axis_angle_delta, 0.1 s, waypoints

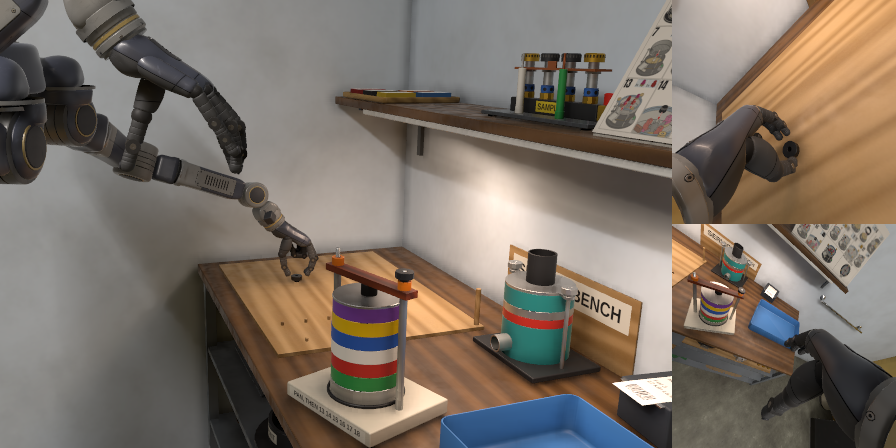R 339 -430 474, 0 0 -100, 100 0 0, 96, tips 15 -12 123, 21 106 124, 4 106 125, -13 107 122, -28 104 102. L 579 512 38, 0 0 -100, -100 -9 0, 36, tips 16 -23 124, 23 -74 125, 6 -74 125, -10 -41 65, -22 -39 59. Base. Camera 379 -1206 589, 17 96 -24, 99 -17 2

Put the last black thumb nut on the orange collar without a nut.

right position: 0.0 -0.1 0.0; rotation: -0.85 0.13 0.51 0.2; thumb: 0.0 0.0 0.0
left position: 0.0 0.0 -1.1; rotation: 1.00 0.06 -0.07 0.1; gripper: 3.6; thumb: -0.1 0.4 0.1; index: 0.0 -0.1 0.1; middle: 0.0 -0.1 0.1; ring: 0.0 0.0 0.1; little: 0.0 0.0 0.1
base: 0.0 0.0 0.0
